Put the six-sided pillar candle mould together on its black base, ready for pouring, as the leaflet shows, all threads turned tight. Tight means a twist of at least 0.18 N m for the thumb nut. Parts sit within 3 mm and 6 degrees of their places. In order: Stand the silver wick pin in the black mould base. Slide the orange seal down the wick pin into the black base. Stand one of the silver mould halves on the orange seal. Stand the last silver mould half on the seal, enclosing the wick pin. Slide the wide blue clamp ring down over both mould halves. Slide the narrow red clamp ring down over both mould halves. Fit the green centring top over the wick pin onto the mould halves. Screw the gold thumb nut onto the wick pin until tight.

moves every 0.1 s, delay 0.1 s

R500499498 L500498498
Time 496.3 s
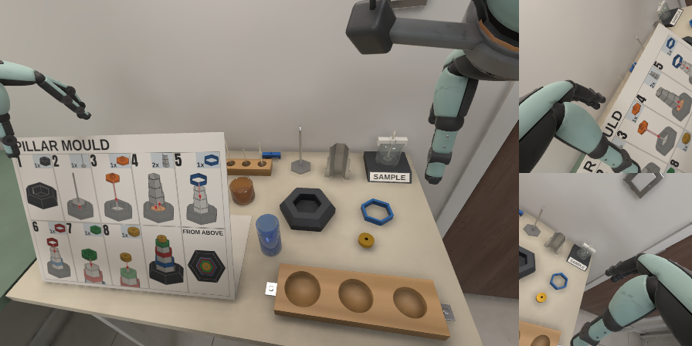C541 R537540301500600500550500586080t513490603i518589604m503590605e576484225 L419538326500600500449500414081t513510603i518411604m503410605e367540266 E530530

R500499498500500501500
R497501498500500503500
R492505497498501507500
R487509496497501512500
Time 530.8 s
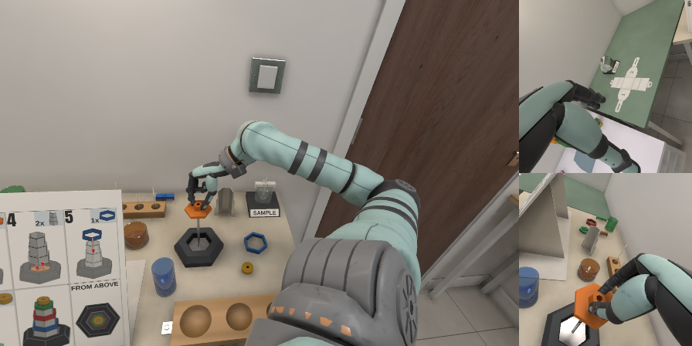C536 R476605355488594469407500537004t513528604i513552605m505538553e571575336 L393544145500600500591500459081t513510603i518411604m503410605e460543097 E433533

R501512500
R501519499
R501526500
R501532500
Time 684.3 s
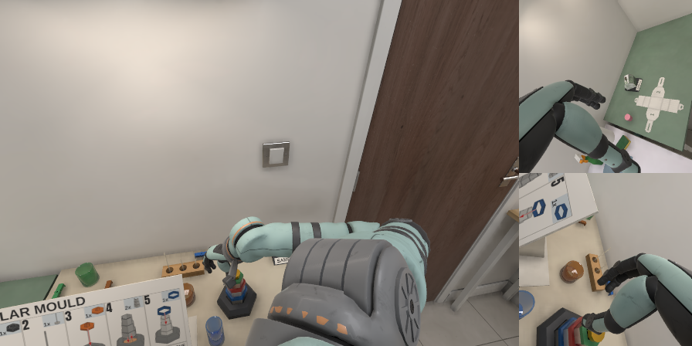C533 R472644350500600500418500557042t513512604i520567606m505567605e565593330 L377547151500600500592500460081t513510603i518411604m503410605e443547103 E433533

done
